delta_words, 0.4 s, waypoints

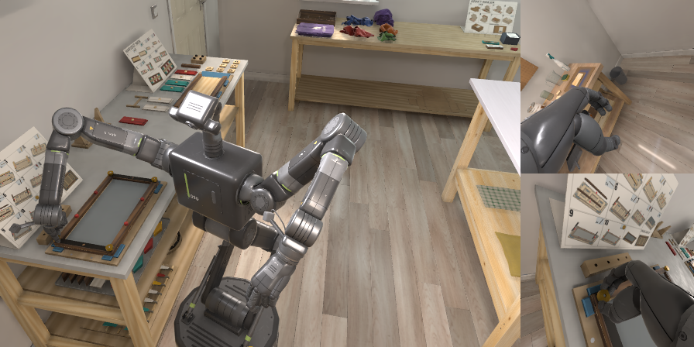R -731 1060 964, 0 100 0, -53 0 85, 16, tips 14 31 124, 23 63 125, 6 62 124, -10 43 56, -22 42 51. L 21 849 572, 0 100 0, 75 0 66, 46, tips 15 -16 124, 24 -77 125, 6 -77 125, -10 -40 66, -22 -39 60. Base. Camera 1119, 1 62 79, 100 -1 0

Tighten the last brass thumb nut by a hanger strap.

R left 1 up 1 cw 2 close 14t503511497i500494498m500497499r500500500l500500500 L right 0 tipaway 0 close 1t500500500i500501500m500499500r501501499l500500499 B501500500
